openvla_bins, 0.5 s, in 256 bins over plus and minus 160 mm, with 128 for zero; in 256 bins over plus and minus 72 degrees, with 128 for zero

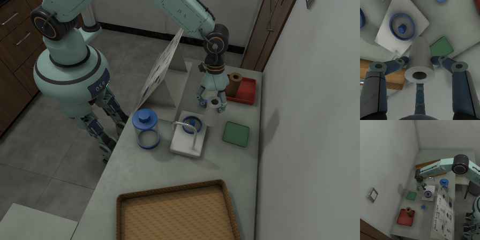R 130 -59 813, 8 72 69, 100 -3 -9, 53, tips 0 -35 146, 30 16 146, -30 17 146. Base. Camera 828, 3 -56 -83

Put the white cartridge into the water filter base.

75 125 135 124 150 157 68 128 128 128 128 128 128 127 128 128 128 128 128
